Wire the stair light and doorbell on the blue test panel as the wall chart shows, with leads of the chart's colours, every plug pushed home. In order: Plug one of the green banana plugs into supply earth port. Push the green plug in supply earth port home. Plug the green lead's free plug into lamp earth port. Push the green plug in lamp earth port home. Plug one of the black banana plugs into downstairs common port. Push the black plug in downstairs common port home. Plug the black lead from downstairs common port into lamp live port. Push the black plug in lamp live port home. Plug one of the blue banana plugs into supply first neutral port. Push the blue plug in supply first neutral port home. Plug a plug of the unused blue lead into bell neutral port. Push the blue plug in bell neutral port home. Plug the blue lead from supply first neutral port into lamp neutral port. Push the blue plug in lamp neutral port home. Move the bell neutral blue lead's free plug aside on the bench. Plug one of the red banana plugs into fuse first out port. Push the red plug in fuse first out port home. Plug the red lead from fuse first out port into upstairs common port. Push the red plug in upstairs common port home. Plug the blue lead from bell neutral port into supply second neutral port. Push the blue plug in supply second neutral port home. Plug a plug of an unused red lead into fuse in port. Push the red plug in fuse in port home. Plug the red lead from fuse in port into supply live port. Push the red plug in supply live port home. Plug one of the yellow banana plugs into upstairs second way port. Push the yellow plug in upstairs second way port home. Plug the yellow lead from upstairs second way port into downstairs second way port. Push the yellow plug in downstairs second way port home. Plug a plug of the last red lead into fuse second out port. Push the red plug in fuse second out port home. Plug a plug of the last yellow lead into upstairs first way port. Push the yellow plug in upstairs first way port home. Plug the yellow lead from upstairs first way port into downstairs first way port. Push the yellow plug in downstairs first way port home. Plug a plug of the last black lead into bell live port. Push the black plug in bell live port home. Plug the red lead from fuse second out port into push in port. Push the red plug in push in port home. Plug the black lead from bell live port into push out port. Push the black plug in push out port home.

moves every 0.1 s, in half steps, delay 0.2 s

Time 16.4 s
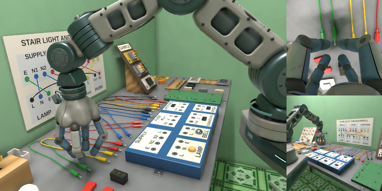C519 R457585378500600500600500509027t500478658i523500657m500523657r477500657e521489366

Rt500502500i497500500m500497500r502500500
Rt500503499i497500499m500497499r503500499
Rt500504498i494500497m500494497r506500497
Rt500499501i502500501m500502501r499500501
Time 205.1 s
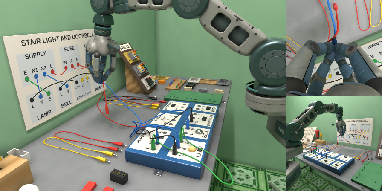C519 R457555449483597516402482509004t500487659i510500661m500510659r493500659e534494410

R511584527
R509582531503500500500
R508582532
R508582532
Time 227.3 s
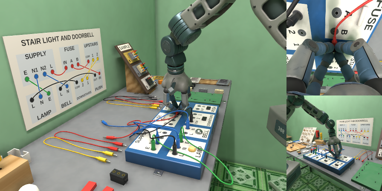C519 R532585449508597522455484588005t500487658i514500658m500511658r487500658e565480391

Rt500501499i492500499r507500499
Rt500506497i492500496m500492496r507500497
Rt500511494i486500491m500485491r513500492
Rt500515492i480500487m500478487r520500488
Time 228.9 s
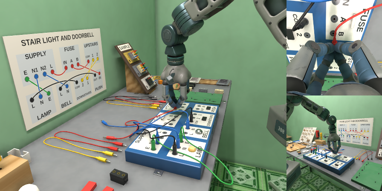C519 R529577444499600497460502592000t500489659i513500659m500508658r490500658e569477396

R494490483443510525500
R495498482443510528500
R497506483443512528500
R497514483445510528500
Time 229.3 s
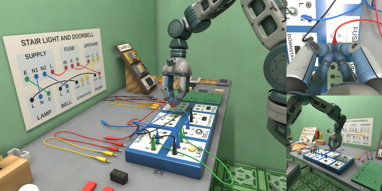C519 R527575439481590460464531588000t500489659i513500659m500508658r490500658e572480416

R495520482454508525500
R495526479465508519500
R495524482480506512500t500520488i471500481m500473481r526500482
R497518489t500517490i475500485m500477485r522500486
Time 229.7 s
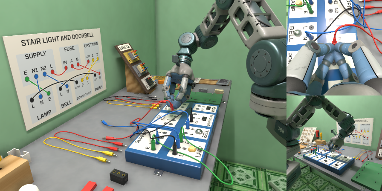C519 R526578434465569436462552577000t500489659i513500659m500508658r490500658e574489437

R500510494499500501500
R500504497
hold
hold
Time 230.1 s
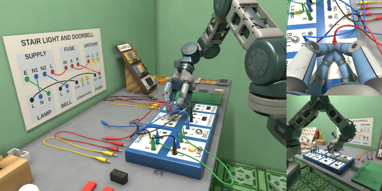C519 R526581433463566434462554575000t500489658i513500659m500508658r490500658e574492439

R503506503t500515492i478500487m500479487r520500488
R506512506t500514492i479500488m500481488r518500489
R506512506t500514493i480500489m500482489r517500490
R503508503t500509495i487500493m500488493r511500494
R501506501m500489494
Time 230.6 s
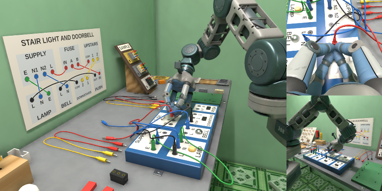C519 R526582433463566434462554575000t500489659i513500659m500508658r490500658e575493440

R501506501r511500494
R501504501t500509496
R501504501i488500494m500489494
R502502504t500510495i486500492m500487493r512500493
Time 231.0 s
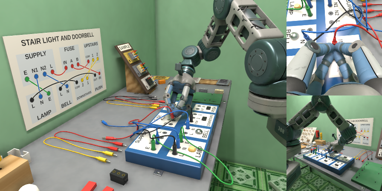C519 R527584434463566434462554575001t500488658i513500659m500508658r489500658e575493440

R503500508t500511494i484500491m500485491r514500492
R504498510t500512494i483500491r515500492
R504498510t500509496i488500494m500489494r510500495
R504500510
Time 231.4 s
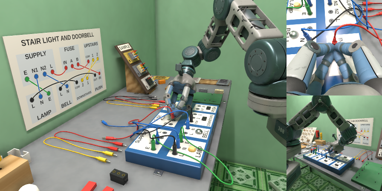C519 R527584435463566434462554575001t500488659i514500659m500508658r489500658e575494441

R504500510
R502500507
hold
hold
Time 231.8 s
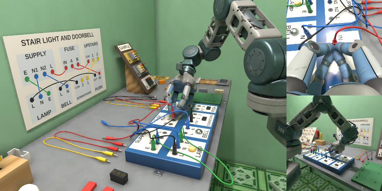C519 R528584437463566434462554575001t500488659i514500659m500508658r489500658e576494443

hold
R501502501t500514492i480500489m500482489r518500490
R501504501t500520487i471500481m500473481r527500482
R500506503t500524484i466500476m500468476r532500477
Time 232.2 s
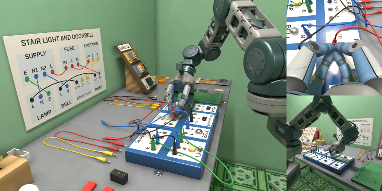C519 R528584437463566434462554575001t500488659i514500659m500508658r489500658e575494443

R499508501t500527482i461500470m500464471r536500472
R499508501t500530479i457500465m500460466r540500467
R499508501t500531478i455500463m500460464r541500465
Rt500523484i464500473m500470475r532500475
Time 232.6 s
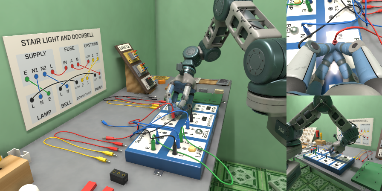C519 R528585437463565434461554575000t500489658i514500659m500506657r490500658e575495443

Rt500507494i485500490m500492492r511500492
R497504500t500495499i501500498m500509500r495500499
Rt500493500i504500498m500511501r493500500
Rt500493500i505500499m500509501
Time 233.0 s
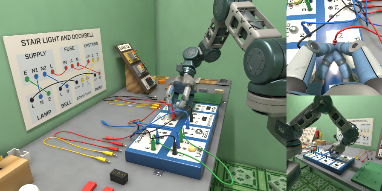C519 R528585437463565434462554575002t500487657i514500658m500509656r489500657e575495443

Rt500496501i504500500
Rt500499500i501500500m500502500
R500498500501500499500t500497500i504500500m500504500r495500500
R500496497513502493500m500504500
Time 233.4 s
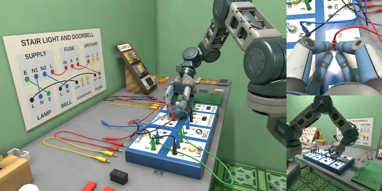C519 R528586437463566434462554575017t500481657i518500657m500517657r483500657e575495443

R498496493527502484500t500496500i505500500m500505500r495500500
R495494487533502479500
R494492489535504481500
R494492489535504481500
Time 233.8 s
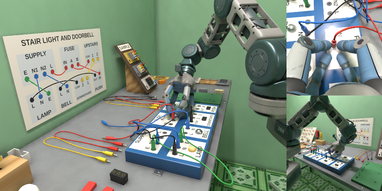C519 R528585437467576443466547582024t500478657i522500657m500521657r479500657e573488430

R493492485533504479500
R490492485533504477500
R491492486533504477500
R491492486535502478500
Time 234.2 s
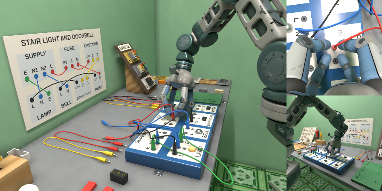C519 R527584434480592467476527593027t500477657i523500657m500523657r477500657e571480410

R493494487535502478500t500503500i497500500m500497500r503500500e488490420
R493498490533504477500t500508497i489500495m500488495r512500495e486500428
R494498492531504480500t500502500i498500500m500497500r502500500
R497498494521502487500t500509496i487500494m500486493r514500493
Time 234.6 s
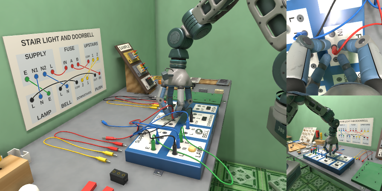C519 R526583433492599488480510597024t500479657i521500657m500522657r479500657e569478394

R499500499t500497501i504500502m500504502r497500502
Rt500498501i504500502r496500502
Rt500501500i498500500m500498500r502500500
Rt500517491i476500486m500475485r525500485
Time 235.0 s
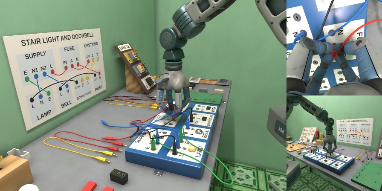C519 R526583432500600500482500598015t500482656i517500655m500516656r484500656e568478390

Rt500529481i459500468m500459467r541500467
Rt500499501i499500500m500500501r501500500
Rt500511494i481500489m500482489r519500488
Rt500522484i465500472m500466472r535500471
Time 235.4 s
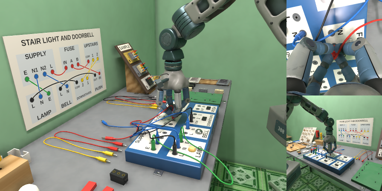C519 R525583432500600500482500598005t500487654i512500654m500511654r488500654e568478390

Rt500529478i458500462m500459462r542500461
R500506500t500528479
R499512499
R499518499t500527480
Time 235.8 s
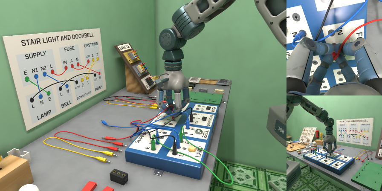C519 R525583433500600500482500598004t500488654i512500654m500511654r489500654e568478390

R501522499r541500462
R500526497
R500526497499500499500
R500520497
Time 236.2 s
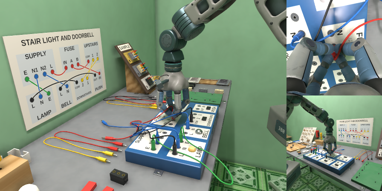C519 R525585433500600500482499598004t500488653i512500654m500511654r489500654e567478390

hold
hold
R500514497t500523484i464500470m500465470r536500469
R500510497t500520487i468500475m500468475r533500474
Rt500514492i476500483m500476483r525500483
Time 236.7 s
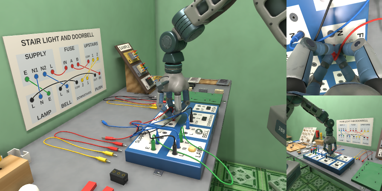C519 R526585433500600500482500598004t500488653i512500654m500511654r489500654e567478391

Rt500501499i494500496m500495496r506500496
Rt500492504i508500503m500509503r491500503
Rt500490504i510500504m500512504r489500504
Rt500490504i511500504m500512505r488500504
R499498499t500496501i510500503m500507502r493500502
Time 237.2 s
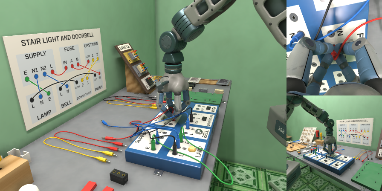C519 R525586432500600500482500598016t500482656i517500656m500517655r483500656e567479391

R500478500m500502500r498500500
R499458501m500499500r501500500
R497448500t500501500m500499500
R496448499r501500500
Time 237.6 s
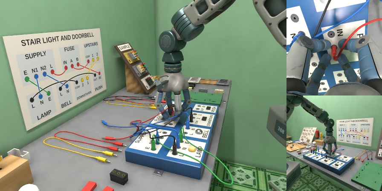C519 R525582432500600500482500598026t500477657i525500658m500523657r477500658e568477389

R493450499i498500500
R489450497i497500499
R482454496i496500499
R472460495500498500500
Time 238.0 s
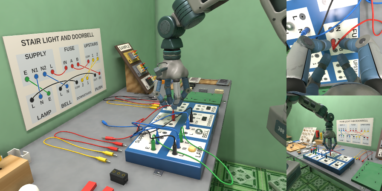C519 R523570432500600500482500598025t500478658i524500658m500522658r478500658e570474386

R462472494500488500500
R455482493500476500500
R452490490499460499500
R450492488500448500500
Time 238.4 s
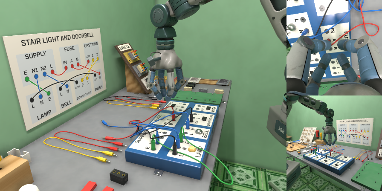C519 R515564430500600500470500595025t500478658i522500658m500522658r478500658e568474386

R449496490499442501500
R449496490499440501500
R449498493500442500500
R449498490500442500500
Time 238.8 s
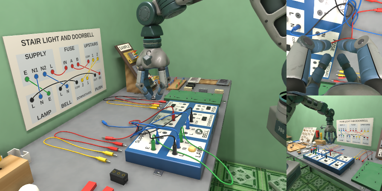C519 R506563428500600500437501578025t500478658i522500658m500522658r478500658e561477388

R449500490499442501500
R449500490499442501500e469524506
R449500490499442501500e469524506
R449500487501442501500
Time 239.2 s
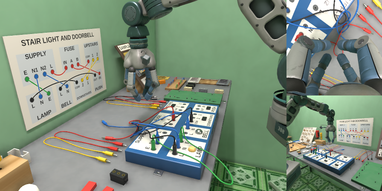C519 R493563426501600499408501540025t500478658i522500658m500522658r478500658e554480390

R450502491501442501500
R450504491500442500500
R449502490499442501500
R449504490499442501500
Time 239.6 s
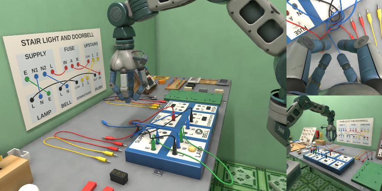C519 R483563424501600500400501498025t500478658i522500658m500522658r478500658e547485392

R450506491499442501500
R449508490500444500500
R452512490500454500500
R455518490500468503500t500501499i499500499m500499499r502500499
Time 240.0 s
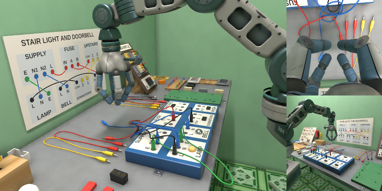C519 R473564422501600500408501462025t500478658i522500658m500522658r478500658e539490395

R460528492500482503500t500504498i494500497m500494497r507500497
R467536494t500501500i499500500m500499500r501500500
R477544495t500502500i496500499m500496499r504500499
R486548497t500504498i493500497m500493497r507500497
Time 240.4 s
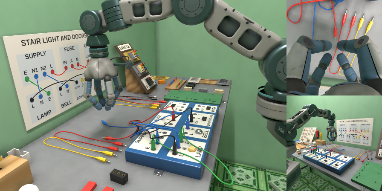C519 R464571420500600500415500447020t500480657i519500656m500520656r481500657e532497397

R494550500t500505498m500492497
R499550499t500499500i501500500m500501500r499500500
R501544499t500501500i499500500m500499500r501500500
R500534500t500496502i506500503m500506503r494500503
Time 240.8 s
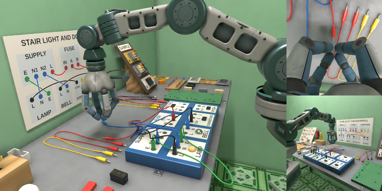C519 R463581419500600500415500448013t500483656i515500654m500515655r486500655e530501397

R500520503i504500503
hold
hold
hold
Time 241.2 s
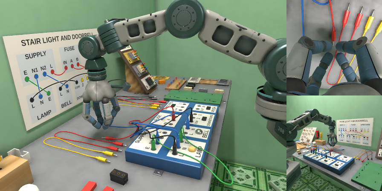C519 R463585420500600500415500448020t500480657i519500658m500519657r481500657e529503398

R504512498502500507500e511494488
R510524498503498514500e522486480
R514528497505496521500
R513528498506494528500
R511528500506496525500
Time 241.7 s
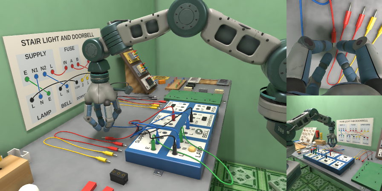C519 R464588419493600501415495447020t500480657i520500658m500519657r481500657e534500394

R508526497505498518500
R503522500503498511500
R501516501
R500508500500500500500
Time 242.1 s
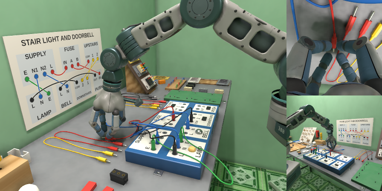C519 R465595419477597505419483444020t500480657i520500658m500519657r481500657e539497392

hold
hold
Rt500504501i495500500m500496501r504500501
hold
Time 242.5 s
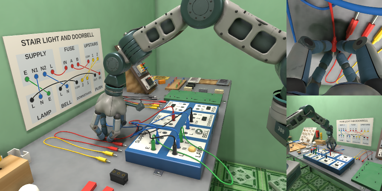C519 R465596419477597505419483444020t500480657i520500658m500519657r481500657e539497392

Rt500505500i494500500m500495500r505500500
Rt500501500i494500500m500494500r506500500
Rt500500499i493500499m500494499r506500499
Ri493500499m500494500r505500500
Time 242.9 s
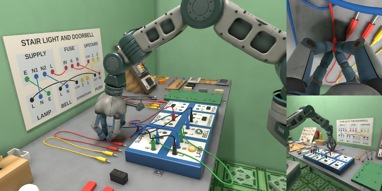C519 R465596419477597505419483444012t500484658i516500658m500515658r485500658e539497392

Ri492500499m500494500r506500500
Ri492500499m500494500
Rt500503499i493500496m500495497r505500497
Rt500508497i487500492m500488493r511500493
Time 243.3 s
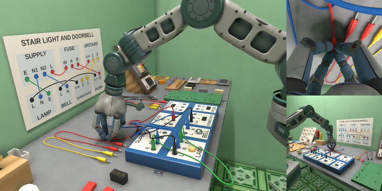C519 R465595419476597505419483444009t500483657i512500660m500511659r489500659e539497392

Rt500508497i486500492m500487492r513500493
Rt500508497i486500492m500486492r513500493
Rt500508496i484500491m500485492r514500492
Rt500509496i483500491m500484491r515500492
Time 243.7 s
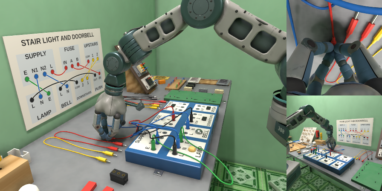C519 R465595419476597505419483444006t500485657i511500659m500510658r490500658e539497392

Rt500510495i482500490m500483490r516500491
R500500500i481500489m500482490r517500490
R500490500t500511494i480500488m500481489r518500489
R500476503500502500500t500512494i478500487m500480488r519500488
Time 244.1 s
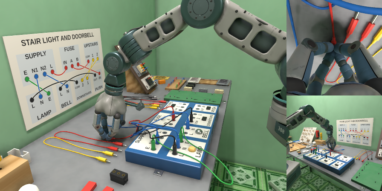C519 R465595419477597505419483444006t500485657i511500659m500510658r491500658e539497392

R503458508500508500500t500513493i477500486m500479487r520500487
R505444518500516500500t500514493i476500485m500478486r521500487
R506436531500526500500t500514492i475500484m500477485r522500486
R510434545499534499500t500515492i474500483m500476484r523500485
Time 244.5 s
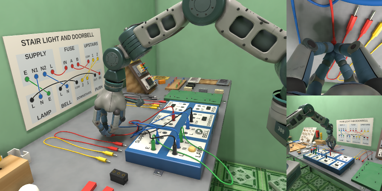C519 R466589421477597506417483447005t500485657i511500659m500510658r491500657e541493391

R510440556500536497500t500516491i473500482m500475483r524500484
R513446565498538496500i472500481m500474482r525500483
R513450568498538496500t500517490i471500480m500473481r526500482
R514452569497538494500t500518489i470500479m500472480r527500481
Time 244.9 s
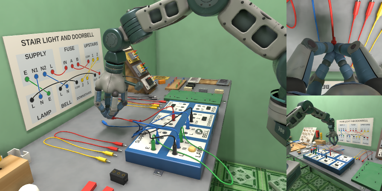C519 R468576431480597511406484469005t500485657i511500659m500509658r491500657e543490394

R520448563496536493500t500519489i469500478m500471479r528500480
R527444556493536493500
R543446536491538492500
R560452516490538490500
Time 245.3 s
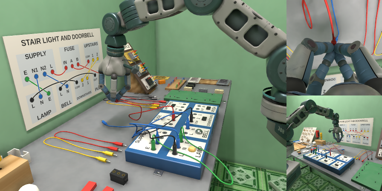C519 R473563446488599512401488500005t500485657i511500659m500509658r492500657e542489401

R572466503488538492500e528484497
R579480501487536490500e532484498
R581488502483536489500
R582490507480538489500
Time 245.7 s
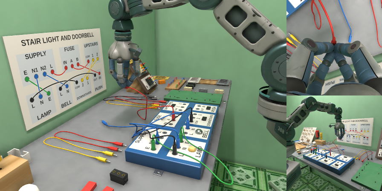C519 R485556448495600507403494525005t500485657i511500659m500509658r492500657e548485402

R585494509476538491500
R585496509472538492500
R585500512470538494500
R588506515466536495500
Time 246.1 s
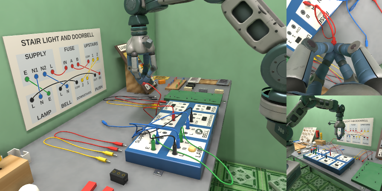C519 R505554449502599490416507553005t500485657i511500659m500509658r492500657e556481409

R589512514460536498500
R589520516458538501500
R582538515455538504500
R571556513452538507500
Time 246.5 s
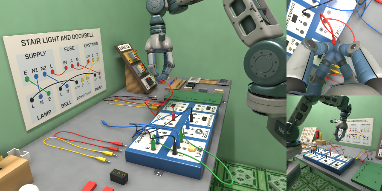C519 R520555451500595469430522568005t500485657i511500659m500509658r492500657e567476428

R554572516451538511500
R539582518451536514500
R524576512458530515500
R514564508469522512500
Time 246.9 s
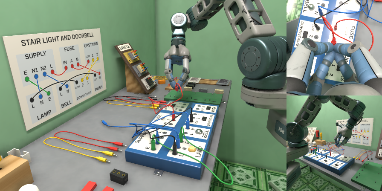C519 R534569454480577439450546574005t500485657i511500659m500509658r492500657e576484451

R507546504485512507500
R503530503
R500514500
hold
